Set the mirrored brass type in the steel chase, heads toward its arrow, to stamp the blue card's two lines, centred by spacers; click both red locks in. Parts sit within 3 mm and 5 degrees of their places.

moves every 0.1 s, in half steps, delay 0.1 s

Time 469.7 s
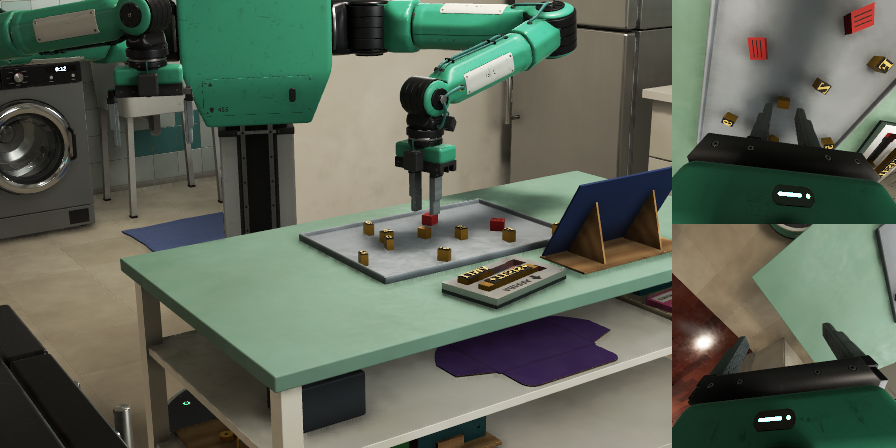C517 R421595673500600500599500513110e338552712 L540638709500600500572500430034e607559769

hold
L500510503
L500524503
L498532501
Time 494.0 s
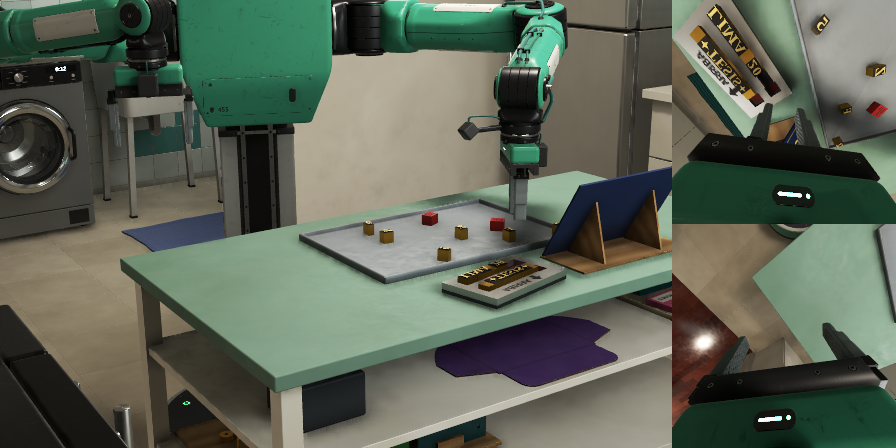C517 R421595673500600500599500513110e337551712 L577628667500600500507500600034e599557755

L531498554500590500500e524496542
L531496554500588500500
L531498554500588500500
L531500554500590500500
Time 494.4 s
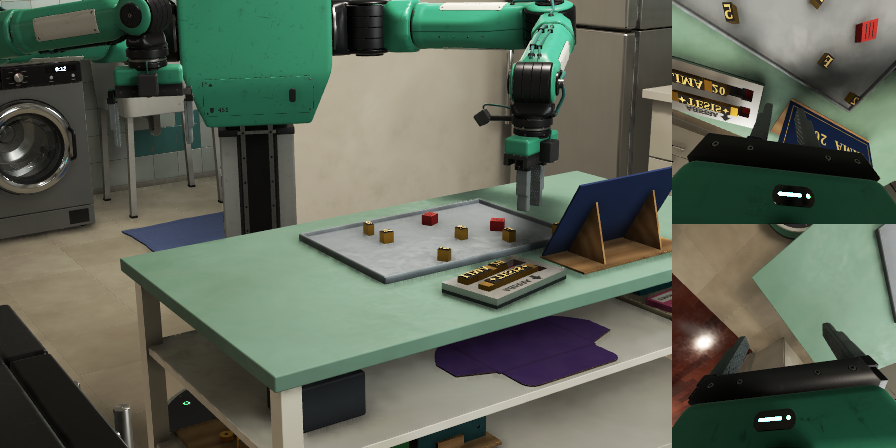C517 R421595673500600500599500513110e337552712 L584628679500600500568500573034e606557767

L531498554500588500500
L531498554502588499500e516496547
L531498554502590499500
L531496552500590500500
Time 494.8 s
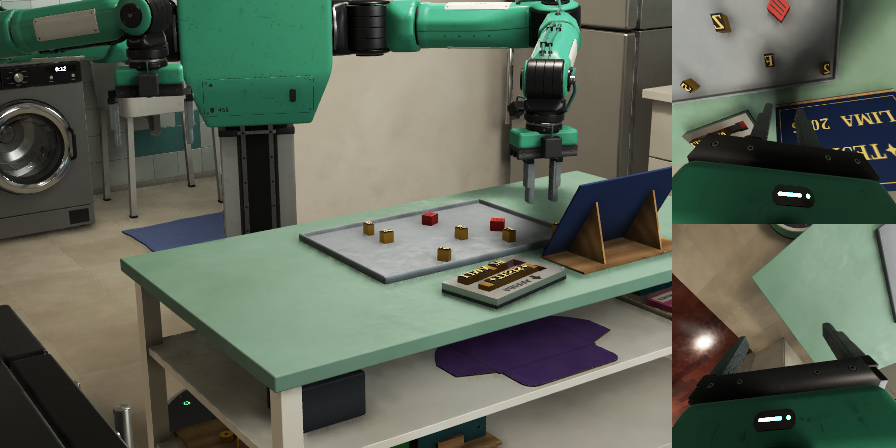C517 R421595673500600500599500513110e337552712 L591628691500600500599500514034e611558779

L529502553500588500500
L529504553500584500500
L526512548500578500500
L523524540500570500500
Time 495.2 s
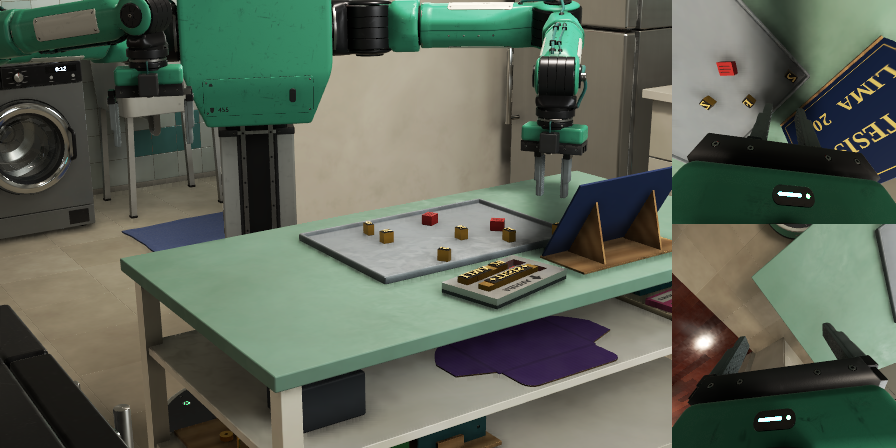C517 R421595673500600500599500513110e337552712 L598629701500600500590500457034e615559792

L516534530502552499500e503504515
L510540518502530499500e501502502
L503532508500512500500e500502497
L499514506500504500500
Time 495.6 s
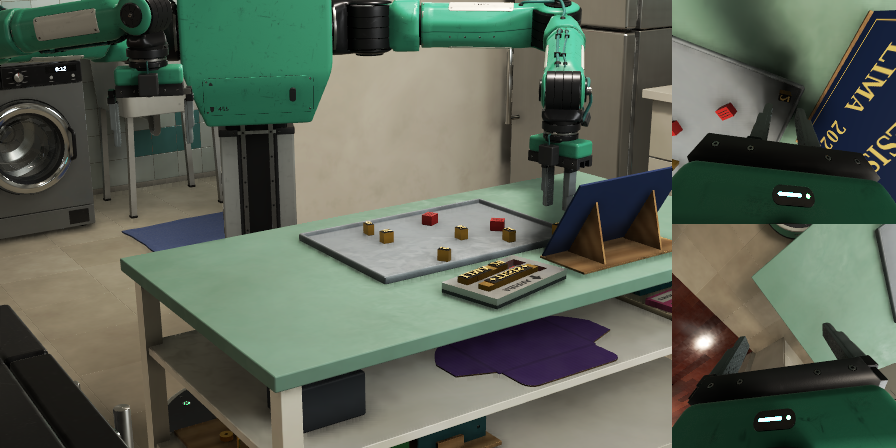C517 R421595673499600500599501513110e338551712 L602637707500600500566500425034e615560797

hold
hold
L498496501
hold
hold
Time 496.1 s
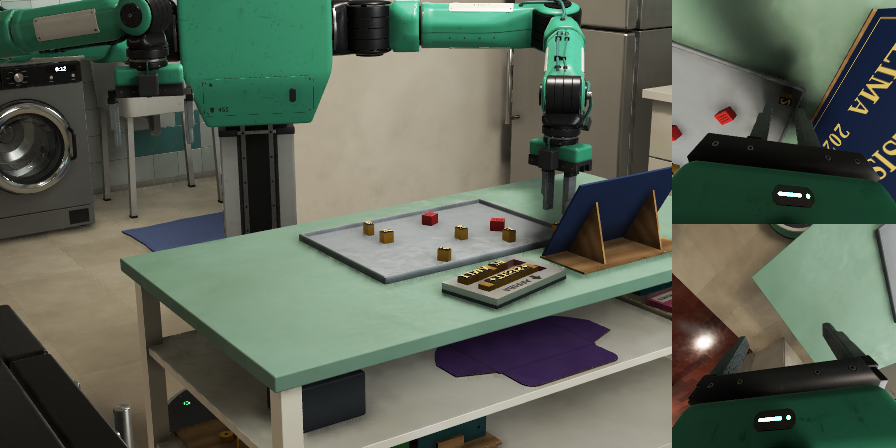C517 R421595673499600500599500513110e338552712 L602638708500600500565500424034e615560797

L497496500
hold
hold
hold
L497510502499502498500e499512496
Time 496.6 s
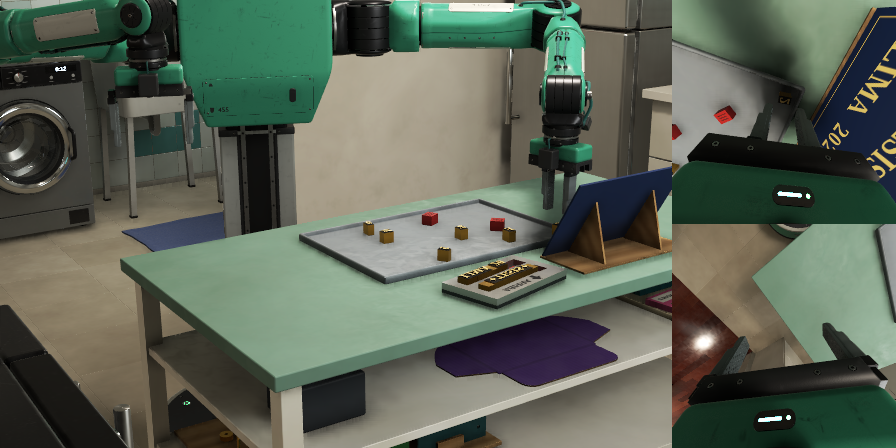C517 R421595673499600500599500513110e338552712 L602638707500600500565500424034e615560797

L498524504499504498500
L500532503
L498532501
L497526502
